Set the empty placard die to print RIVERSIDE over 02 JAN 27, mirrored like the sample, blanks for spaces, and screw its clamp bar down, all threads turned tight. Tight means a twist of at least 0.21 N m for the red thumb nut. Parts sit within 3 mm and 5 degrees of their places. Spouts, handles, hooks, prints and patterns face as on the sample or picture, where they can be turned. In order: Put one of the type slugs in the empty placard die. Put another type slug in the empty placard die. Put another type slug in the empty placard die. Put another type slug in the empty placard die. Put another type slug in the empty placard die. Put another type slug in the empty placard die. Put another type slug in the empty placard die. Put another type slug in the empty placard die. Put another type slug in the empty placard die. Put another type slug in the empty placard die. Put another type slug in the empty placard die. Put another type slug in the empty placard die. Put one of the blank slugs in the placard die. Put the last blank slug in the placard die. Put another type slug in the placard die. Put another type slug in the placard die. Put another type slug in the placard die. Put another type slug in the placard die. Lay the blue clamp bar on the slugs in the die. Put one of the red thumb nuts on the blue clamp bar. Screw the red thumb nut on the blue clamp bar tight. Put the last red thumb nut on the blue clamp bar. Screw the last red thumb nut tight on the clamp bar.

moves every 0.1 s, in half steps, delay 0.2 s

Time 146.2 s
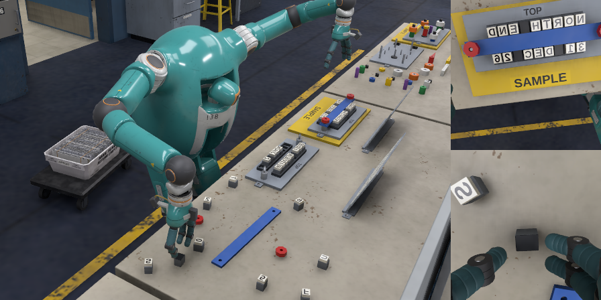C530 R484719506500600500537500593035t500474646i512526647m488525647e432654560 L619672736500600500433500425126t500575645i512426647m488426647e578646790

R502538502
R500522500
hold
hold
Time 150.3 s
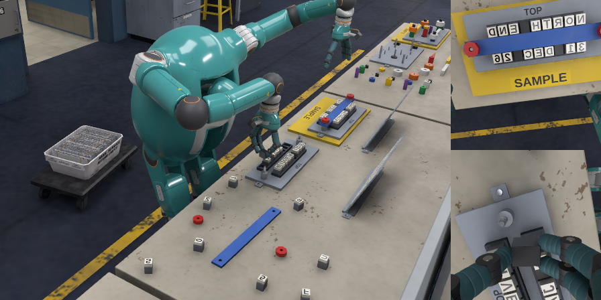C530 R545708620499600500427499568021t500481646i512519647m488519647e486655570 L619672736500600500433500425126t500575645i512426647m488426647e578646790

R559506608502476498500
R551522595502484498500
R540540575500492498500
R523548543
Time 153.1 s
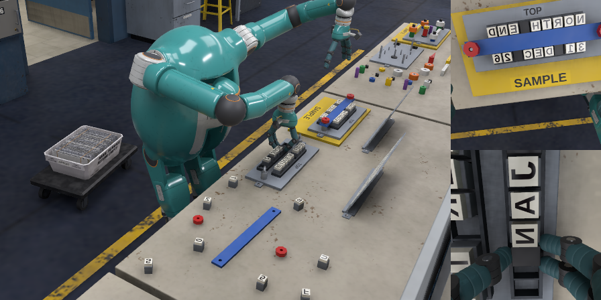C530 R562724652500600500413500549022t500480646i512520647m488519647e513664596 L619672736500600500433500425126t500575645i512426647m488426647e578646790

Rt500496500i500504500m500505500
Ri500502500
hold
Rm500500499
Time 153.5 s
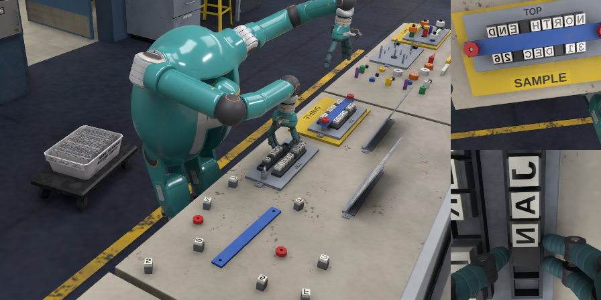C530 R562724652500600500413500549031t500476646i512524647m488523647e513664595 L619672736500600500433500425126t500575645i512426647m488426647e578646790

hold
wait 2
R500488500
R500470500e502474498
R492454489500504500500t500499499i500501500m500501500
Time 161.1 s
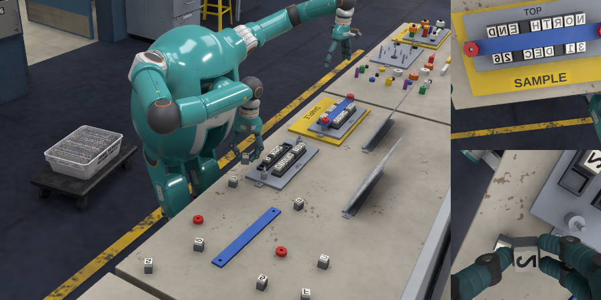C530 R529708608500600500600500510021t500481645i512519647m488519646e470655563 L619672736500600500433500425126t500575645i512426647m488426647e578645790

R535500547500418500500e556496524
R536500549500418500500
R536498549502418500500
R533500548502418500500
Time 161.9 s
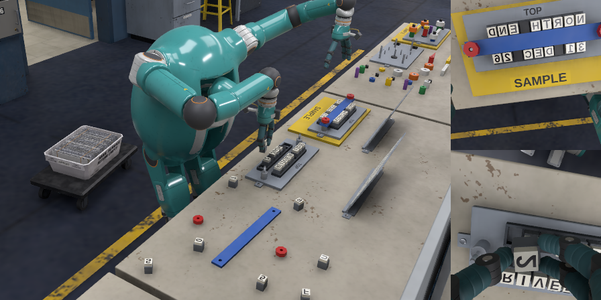C530 R544708629501600500524500597021t500481645i512519647m488519646e493656574 L619672736500600500433500425126t500575645i512426647m488426647e578646790

R535500547500418500500
R538500549502418500500
R543502556502418500500
R548508564500422500500
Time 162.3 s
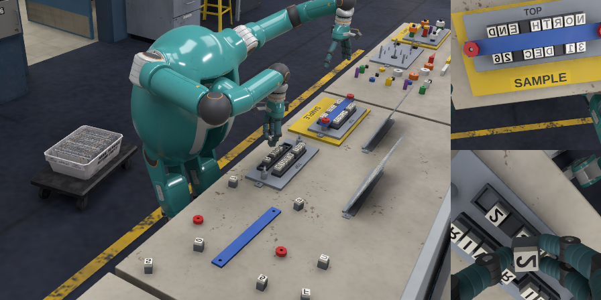C530 R552708639501600501464500593021t500481645i512519647m488519646e503656582 L619672736500600500433500425126t500575645i512426647m488426647e578646790

R548524566500438498500
R541538557500458498500
R523546535500478500500
R508544511
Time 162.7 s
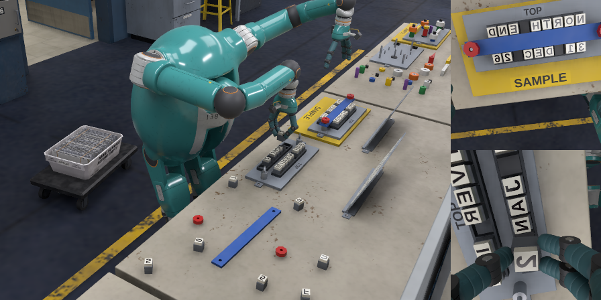C530 R562710652500600501420499561021t500481645i512519647m488519646e513657595 L619672736500600500433500425126t500575645i512426647m488426647e578646790

R500528500502498498500
hold
R500500500
hold
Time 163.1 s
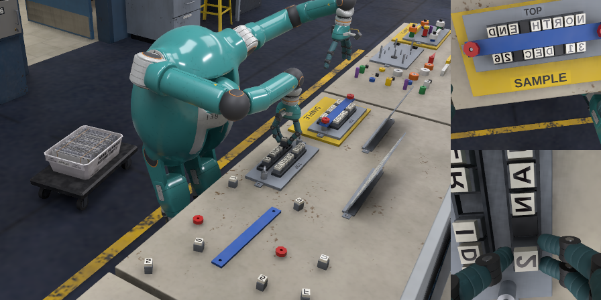C530 R565719657500600501415499552021t500481645i512519647m488519646e516662599 L619672736500600500433500425126t500575645i512426647m488426647e578646790

hold
R500502500500500502500
R500506500
R500508500
R500508500
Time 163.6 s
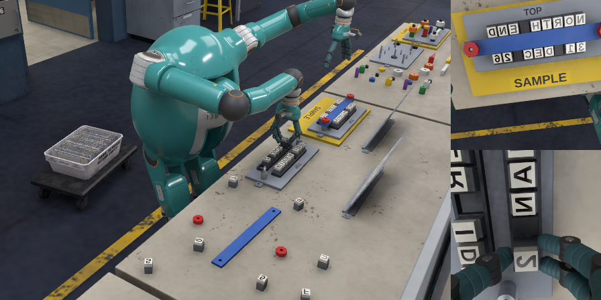C530 R565719657500600502414499552021t500481645i512519647m488519646e516662599 L619672736500600500433500425126t500575645i512426647m488426647e578646790

R500508500
R500510500
R500510500
R500508500e503496504
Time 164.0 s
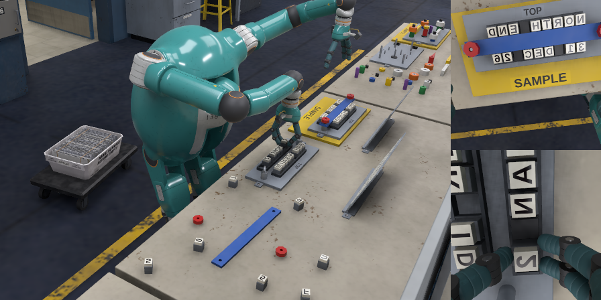C530 R565721657500600502414499552021t500481645i512519647m488519646e516663600 L619672736500600500433500425126t500575645i512426647m488426647e578646790

R500508500498500500500
R500506500
hold
hold
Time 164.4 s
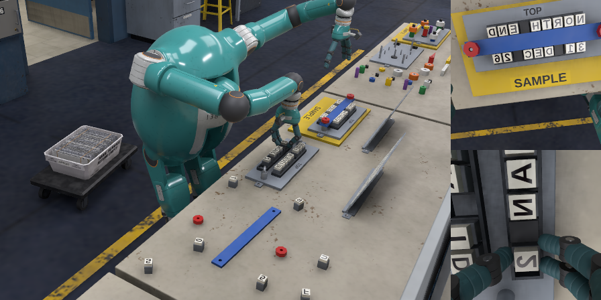C530 R565723657499600501414499552021t500481645i512519647m488519646e516663600 L619672736500600500433500425126t500575645i512426647m488426647e578646790

Rt500506498i500493498m500494499
Rt500502499i500498499m500498499
Rt500499500i500501500m500501500
Rt500498500i500502500m500502500
Rt500497500i500503500m500503500
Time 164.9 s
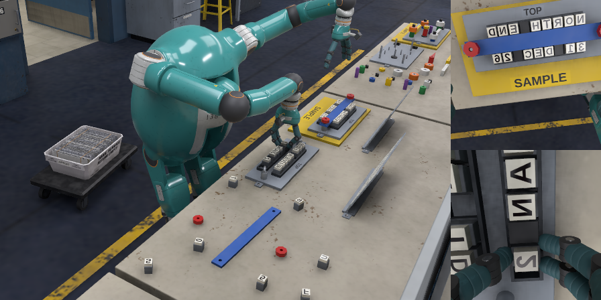C530 R565723657499600501414499552022t500480646i512519647m488519647e516663600 L619672736500600500433500425126t500575645i512426647m488426647e578646790

Rt500496500i500504500m500504500
Ri500504500
hold
Rt500499500
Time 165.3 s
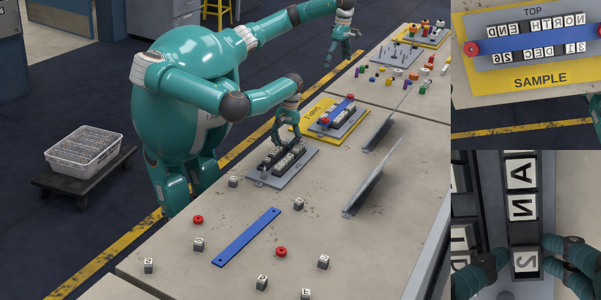C530 R565723657499600501414499552030t500476646i512523647m488523647e516663600 L619672736500600500433500425126t500575645i512426647m488426647e578646790

hold
R500496500
R500480500
R497462496t500499500i500501500m500501500
R485450478
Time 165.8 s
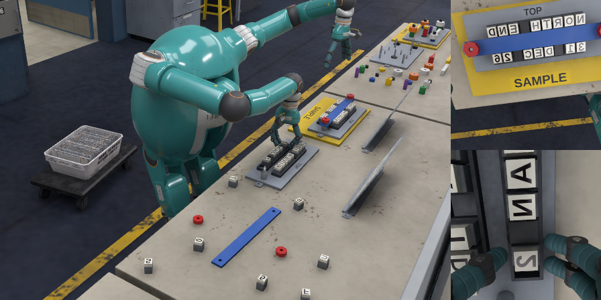C530 R565723657499600501414499552033t500475646i512525647m488524647e516663600 L619672736500600500433500425126t500575645i512426647m488426647e578646790

R467448456t500499500
R447462431500498500500
R430480413500494502500
R423494404500492502500
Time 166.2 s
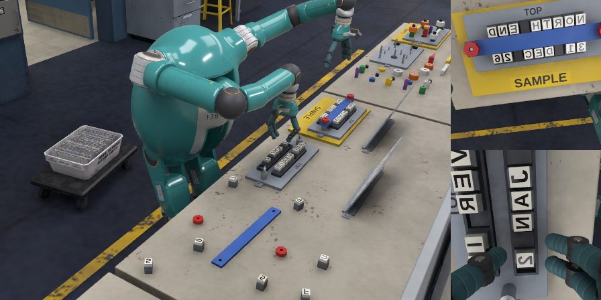C530 R560712651500600501414499552035t500474646i512526647m488525647e513658595 L619672736500600500433500425126t500575645i512426647m488426647e578646790

R423498404500494502500
R423500406500494500500
R423500404498492500500e397490433
R423502404498492502500
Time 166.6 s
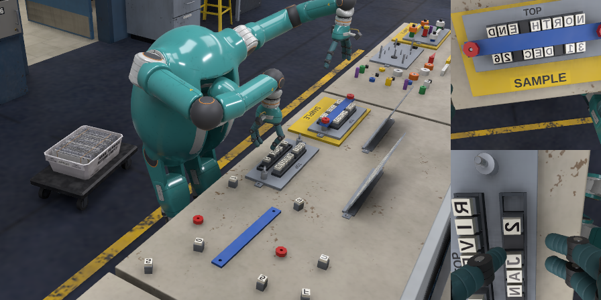C530 R544711630500600501412499547035t500474646i512526647m488525647e496658576 L619672736500600500433500425126t500575645i512426647m488426647e578646790

R423504404500492502500
R428512410500494500500
R435522421498496500500
R458532448
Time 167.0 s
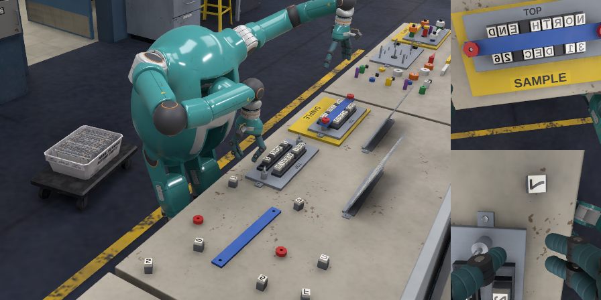C530 R527711609500600501409500542035t500474646i512526647m488525647e472656563 L619672736500600500433500425126t500575645i512426647m488426647e578646790

R478536473500498502500
R492524489
hold
hold
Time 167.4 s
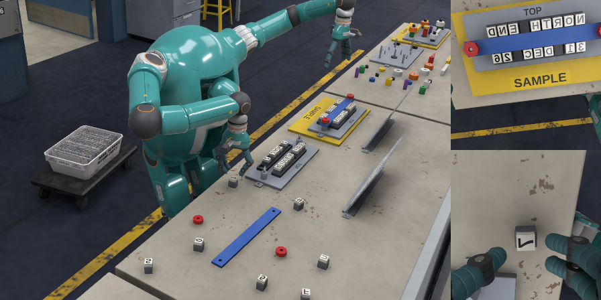C530 R519718599500600501409499540035t500474646i512526647m488525647e456658560 L619672736500600500433500425126t500575645i512426647m488426647e578646790

hold
R500516502500504500500
R501532504500506500500
R498538502
R500534502498502498500
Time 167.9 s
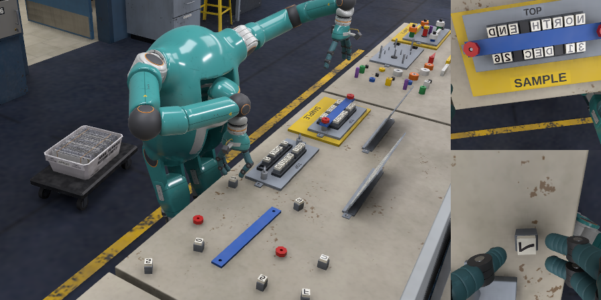C530 R519719599500600500409499541035t500474646i512526647m488525647e456659560 L619672736500600500433500425126t500575645i512426647m488426647e578646790

R500522502
R500506500500500500500
hold
R500500500
